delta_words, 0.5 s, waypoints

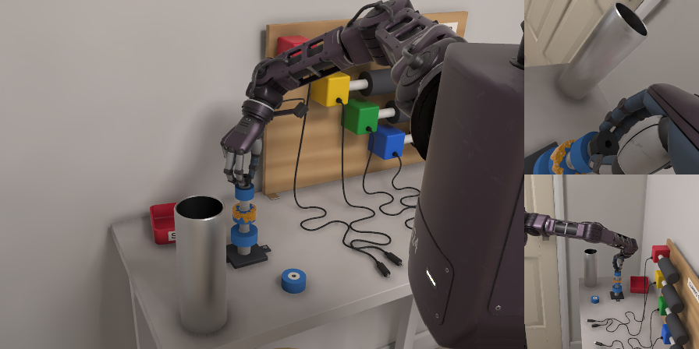R -25 455 902, 0 100 0, -62 0 -79, 22, tips 14 22 104, 21 57 106, 5 57 106, -8 35 48, -18 35 43. Base. Camera 642, 1 45 90, 100 -2 0

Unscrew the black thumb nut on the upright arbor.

R right 0 cw 27 open 10t499495500i500505500m500506500r500498502l500499501 B500500500
